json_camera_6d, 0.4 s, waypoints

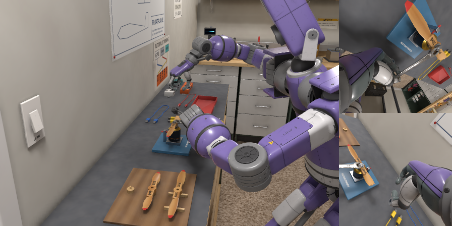R 44 -95 1379, -1 94 35, -95 9 -29, 11, tips 18 28 107, 18 65 108, 7 44 74, -10 40 66. L 138 58 1212, 43 -27 86, 9 -94 -34, 0, tips 16 -40 124, 24 -53 125, 6 -53 124, -10 -38 58. Base. Camera 583, 1 -94 -35
{"right": {"position": [0.044, -0.095, 1.379], "rotation": [0.301, 0.335, -0.893, -0.954, 0.095, -0.286], "gripper": 0.011, "thumb": [0.018, 0.028, 0.107], "index": [0.018, 0.065, 0.108], "middle": [0.007, 0.044, 0.074], "ring": [-0.010, 0.040, 0.066]}, "left": {"position": [0.138, 0.058, 1.212], "rotation": [-0.897, -0.220, 0.383, 0.085, -0.937, -0.339], "gripper": 0.000, "thumb": [0.016, -0.040, 0.124], "index": [0.024, -0.053, 0.125], "middle": [0.006, -0.053, 0.124], "ring": [-0.010, -0.038, 0.058]}, "base": [0.000, 0.000, 0.000]}

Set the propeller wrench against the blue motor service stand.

{"right": {"position": [0.044, -0.095, 1.379], "rotation": [0.301, 0.335, -0.893, -0.954, 0.095, -0.286], "gripper": 0.011, "thumb": [0.018, 0.028, 0.107], "index": [0.018, 0.065, 0.108], "middle": [0.007, 0.044, 0.074], "ring": [-0.010, 0.040, 0.066]}, "left": {"position": [0.128, 0.059, 1.215], "rotation": [-0.897, -0.221, 0.382, 0.086, -0.937, -0.339], "gripper": 0.000, "thumb": [0.018, -0.064, 0.113], "index": [0.021, -0.042, 0.120], "middle": [0.005, -0.042, 0.118], "ring": [-0.010, -0.038, 0.058]}, "base": [0.000, 0.000, 0.000]}
